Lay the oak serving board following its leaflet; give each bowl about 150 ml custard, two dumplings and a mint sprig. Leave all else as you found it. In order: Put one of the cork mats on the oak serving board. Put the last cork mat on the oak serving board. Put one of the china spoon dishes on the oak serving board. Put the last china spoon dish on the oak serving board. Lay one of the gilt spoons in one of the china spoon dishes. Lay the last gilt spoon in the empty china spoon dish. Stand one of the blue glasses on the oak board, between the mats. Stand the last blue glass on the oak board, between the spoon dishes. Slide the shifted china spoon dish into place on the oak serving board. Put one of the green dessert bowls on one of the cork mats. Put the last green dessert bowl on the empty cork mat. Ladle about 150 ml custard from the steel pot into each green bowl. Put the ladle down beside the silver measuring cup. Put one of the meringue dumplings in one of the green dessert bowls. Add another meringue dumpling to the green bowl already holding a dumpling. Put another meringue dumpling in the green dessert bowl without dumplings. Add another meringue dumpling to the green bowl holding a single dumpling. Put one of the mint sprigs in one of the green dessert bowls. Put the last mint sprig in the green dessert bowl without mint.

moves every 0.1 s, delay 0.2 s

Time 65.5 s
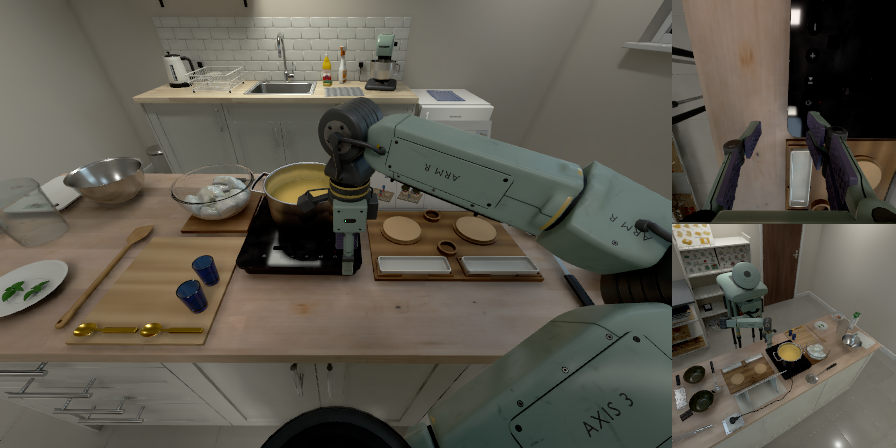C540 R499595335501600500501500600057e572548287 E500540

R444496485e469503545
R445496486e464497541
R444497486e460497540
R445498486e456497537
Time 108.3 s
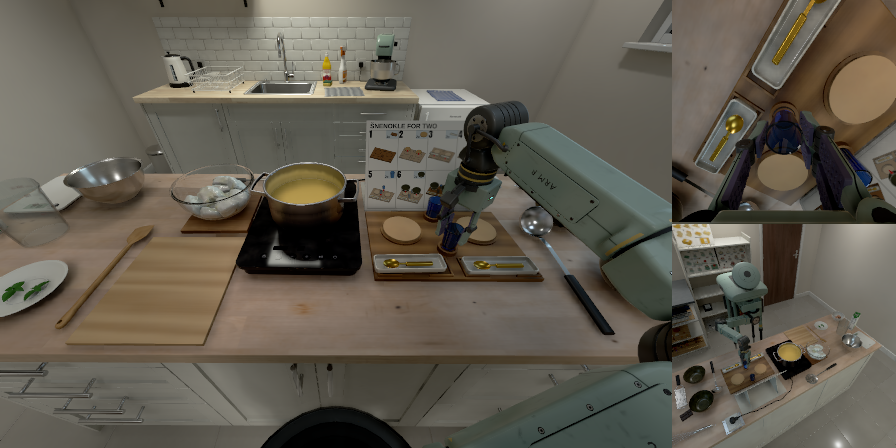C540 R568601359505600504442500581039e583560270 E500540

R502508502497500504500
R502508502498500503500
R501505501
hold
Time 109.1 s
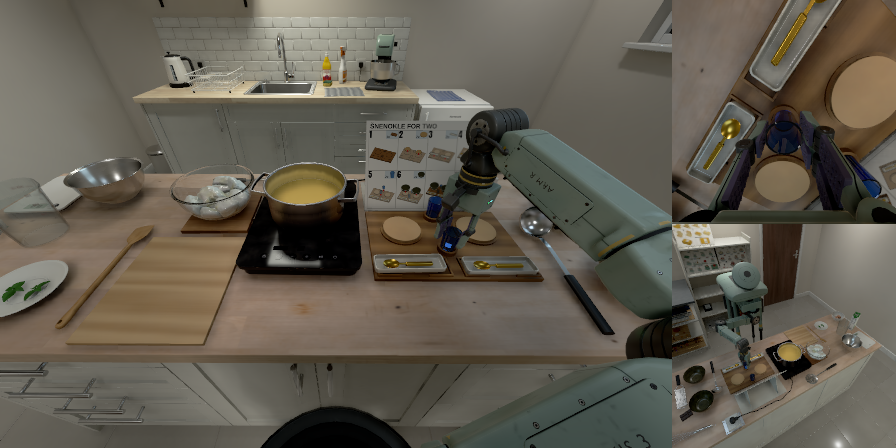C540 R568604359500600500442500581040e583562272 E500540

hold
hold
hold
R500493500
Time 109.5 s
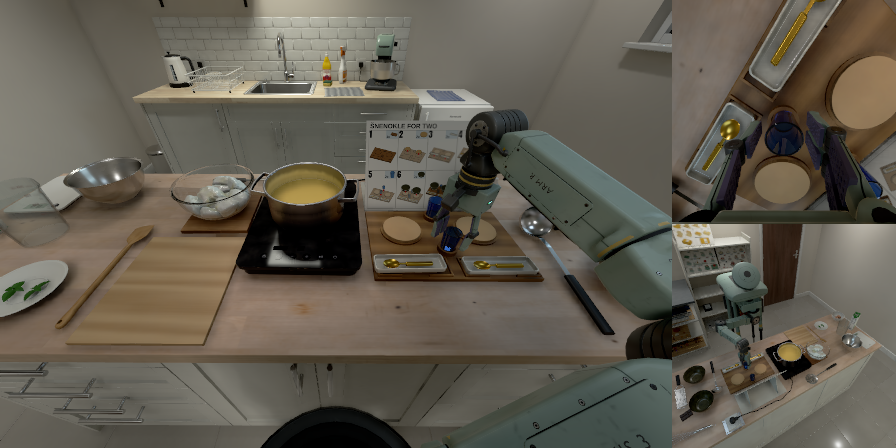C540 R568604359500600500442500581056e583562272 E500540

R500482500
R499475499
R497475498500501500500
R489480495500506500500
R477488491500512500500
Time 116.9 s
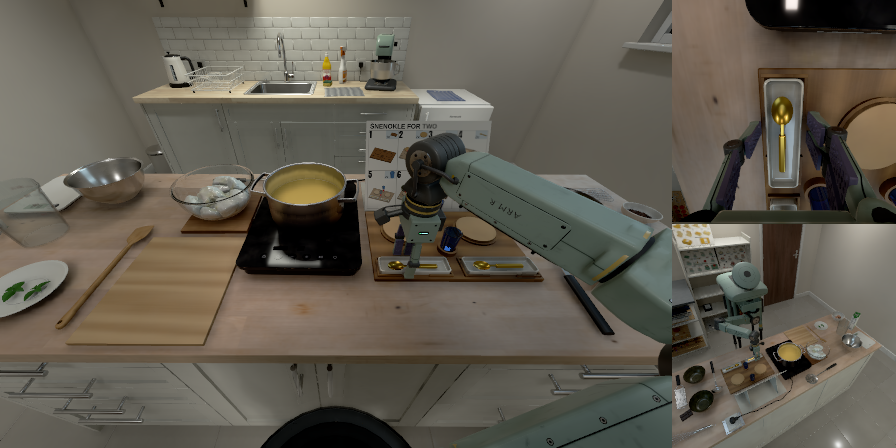C540 R539608345500600501501499600057e583558267 E500540

R531469511503505499500
R541472515504506499500
R546478518505507499500
R548483519506508498500
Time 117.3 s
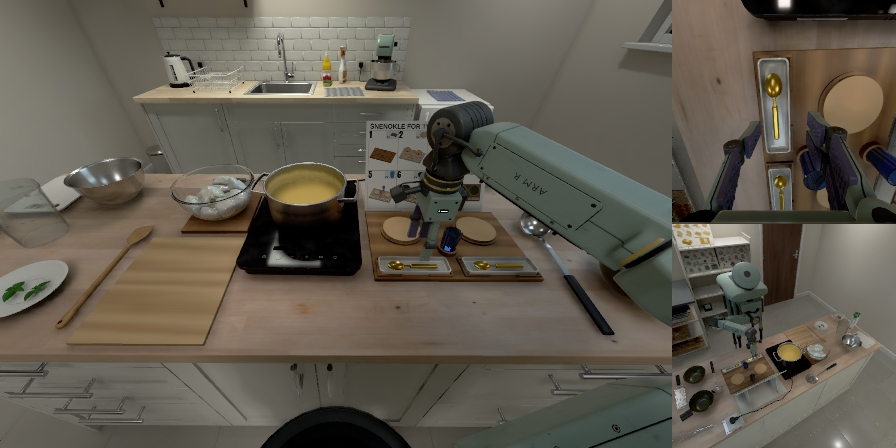C540 R551596349501600505507495600057e582554264 E500540

R550488519506508498500
R551492520507508498500
R552495521507508498500
R552496521507508498500
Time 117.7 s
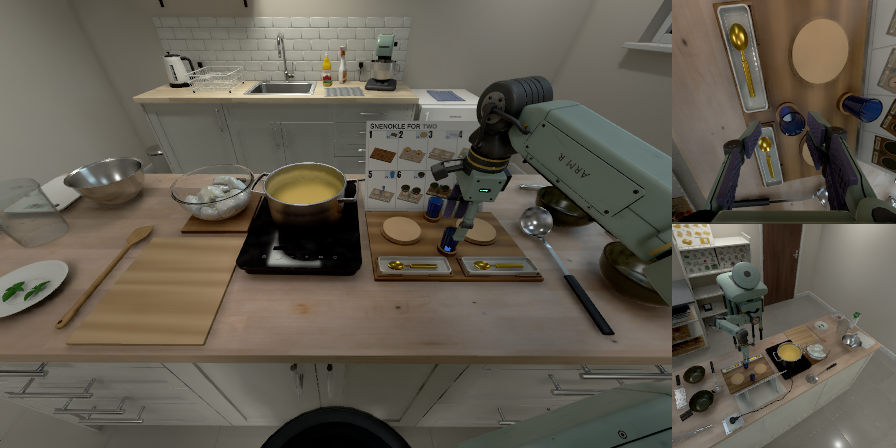C540 R571590357503599513518487598057e583555264 E500540

R551496520506508498500
R551497520506509498500
R551497520507508498500
R550498520506507497500
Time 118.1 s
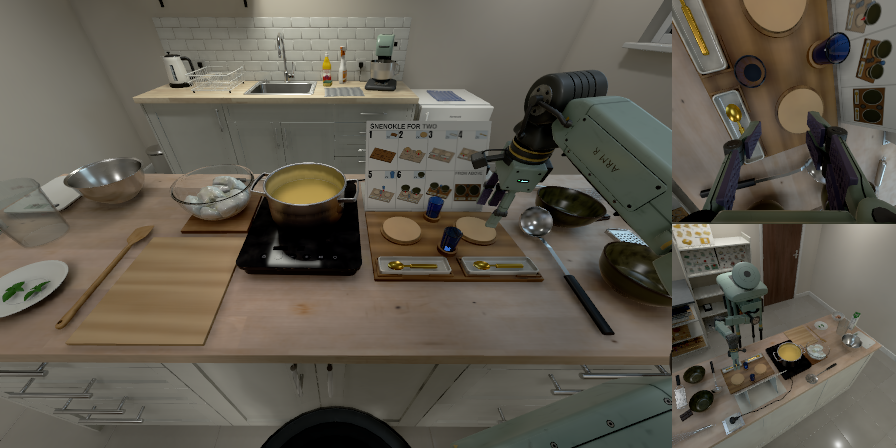C540 R592588366507598520529478593057e582556267 E500540

R546499519505507497500
R540500516505506498500
R532502513504504498500
R521504509502502499500
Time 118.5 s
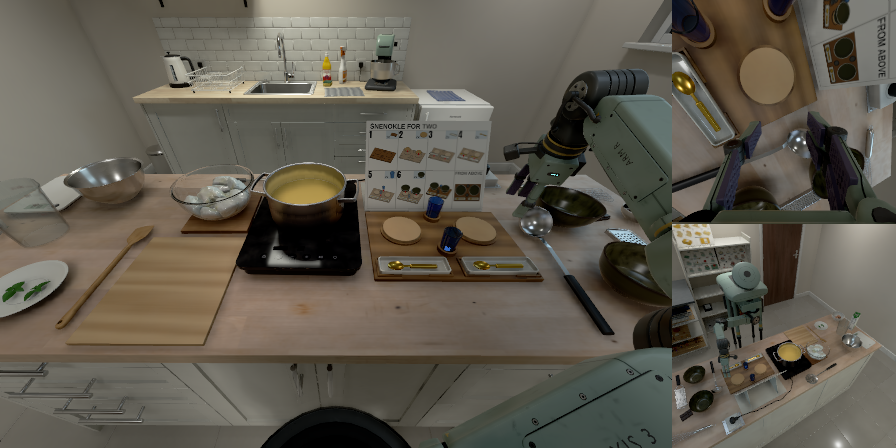C540 R611587373511596527537471588057e581558274 E500540

R512505506501501499500
R506504503
R503503502
hold
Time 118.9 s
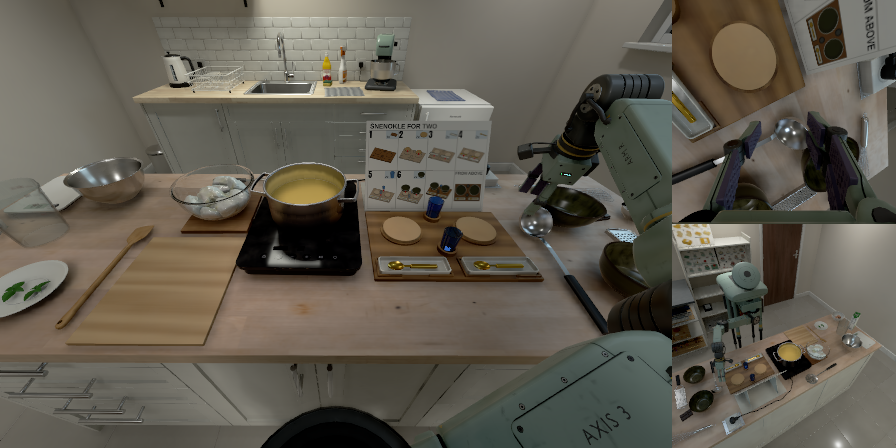C540 R618589375512595528539470587057e580559278 E500540

hold
hold
hold
B500498500
B500493500
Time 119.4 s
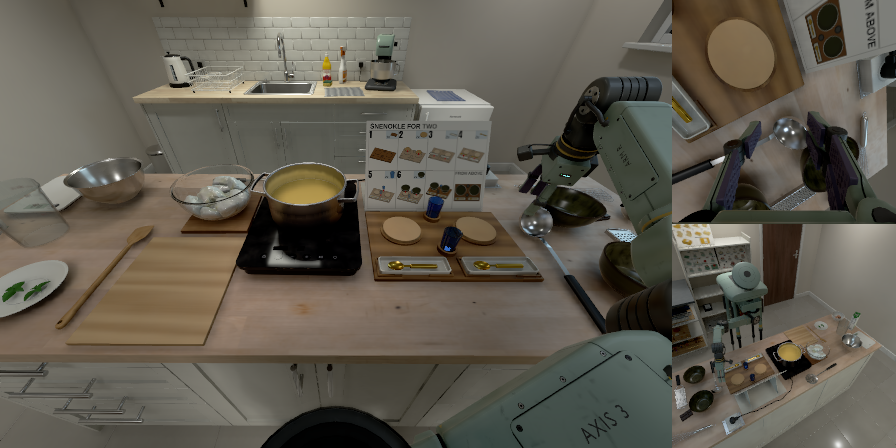C540 R618589375513595528539469587057e580559278 E500540

B500486500
B499478500
B499471500
B500465500
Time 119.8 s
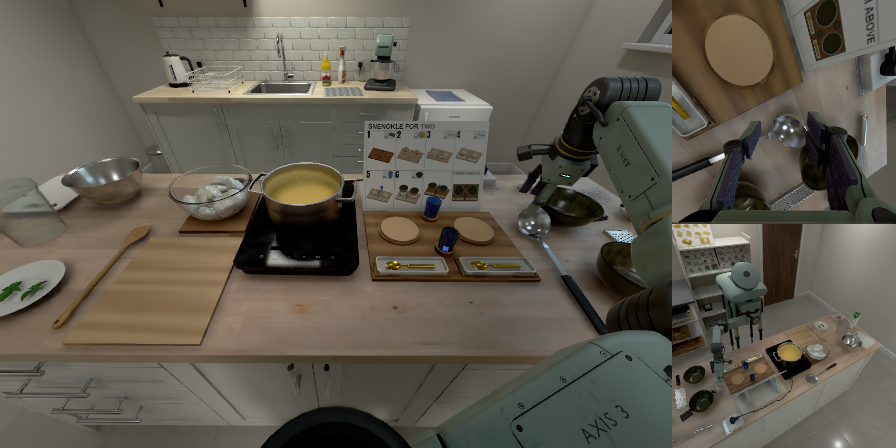C540 R618589375513595528539469587057e582559278 E500540

B500461499
B500459499
B500459500
B500460500
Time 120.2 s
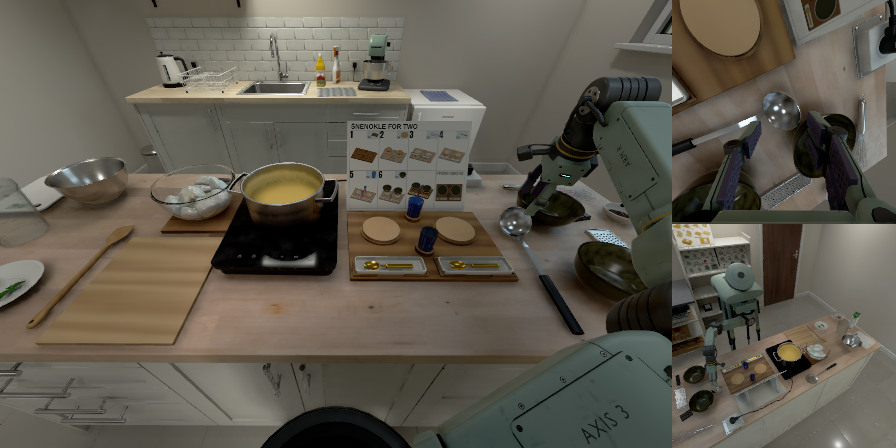C540 R618589375513595528539469587057e583559277 E500540

B499462500
B499465500
B500471500
B500477500
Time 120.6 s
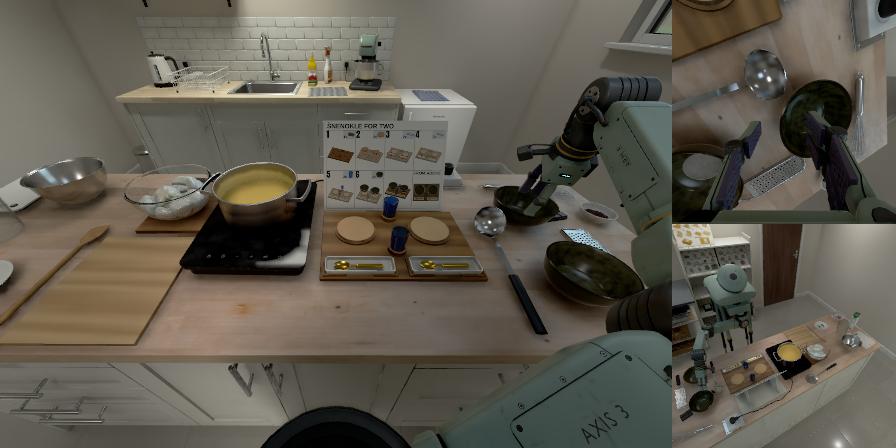C540 R618589375513595528539469587057e582559278 E500540

B500485500
B500492500
hold
hold
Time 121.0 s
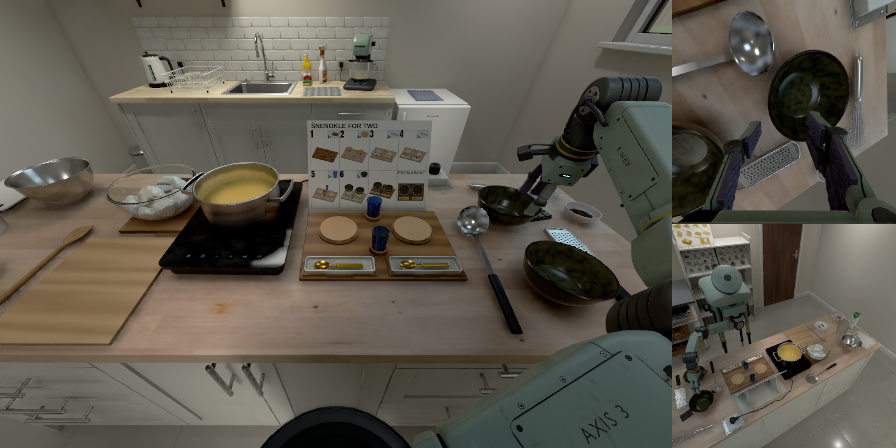C540 R618589375512595528539469587057e580559278 E500540

hold
hold
hold
hold
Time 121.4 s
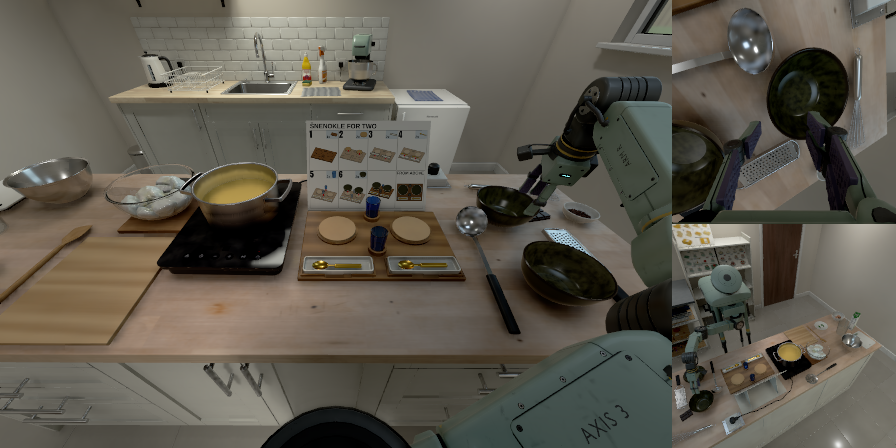C540 R618589375513595528539469587057e580559278 E500540

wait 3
R499501500500500500473
R495504499
R491508499
R488511499
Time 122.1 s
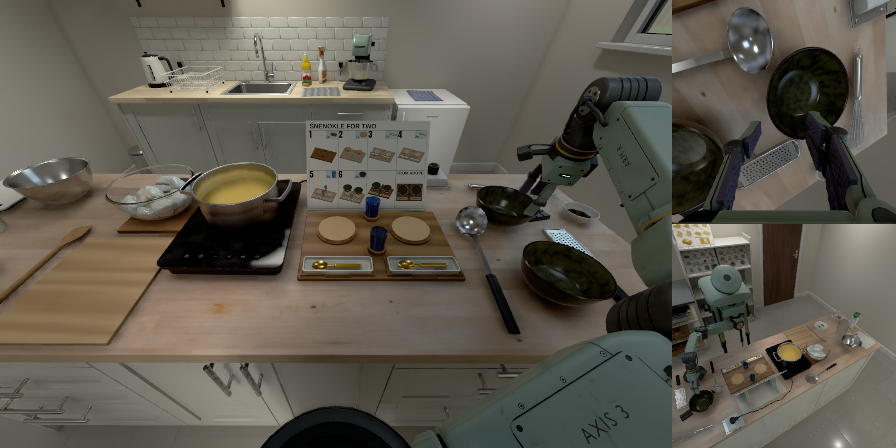C540 R618589375513595528539469587054e581559277 E500540

R488512499
R489513499
R491514500
R494518502
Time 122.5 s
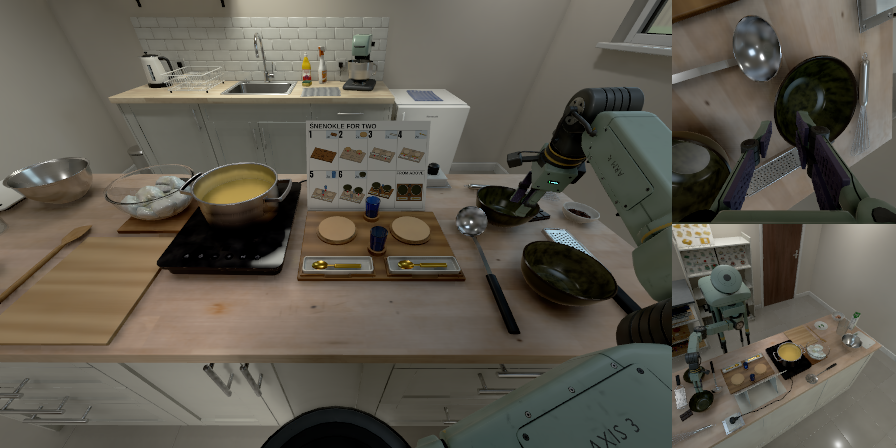C540 R613594375513595528539469587030e582561274 E500540

R498520505
R501519505
R502514504
R501509502
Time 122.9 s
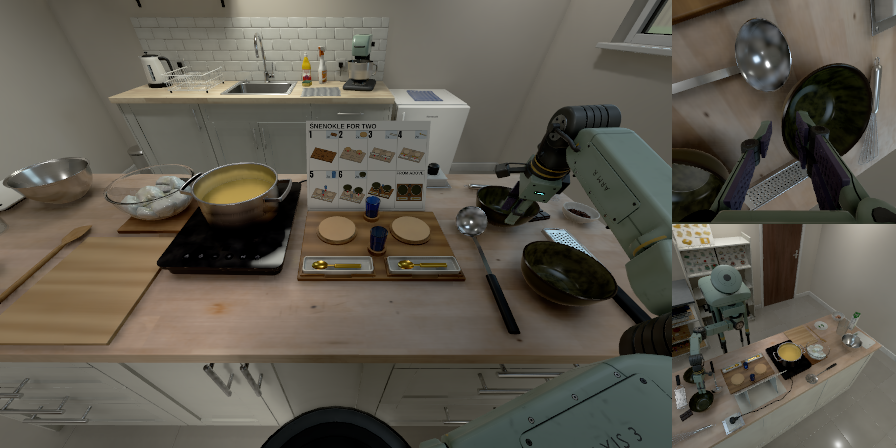C540 R611601376513595528539469587030e583565274 E500540

R501505502
hold
hold
hold
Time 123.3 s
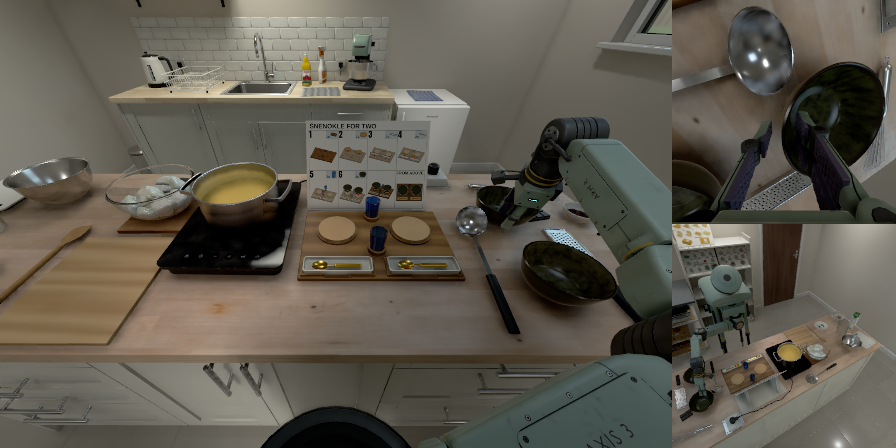C540 R612605377513595528539469587030e584566274 E500540

R500500499500500500470
hold
hold
hold
hold
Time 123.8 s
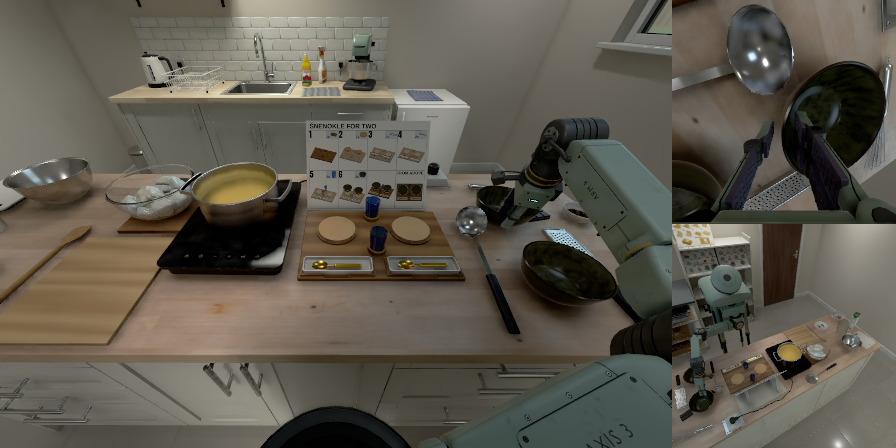C540 R612605377513595528539469587018e584566274 E500540

R500500500
hold
hold
R500494500
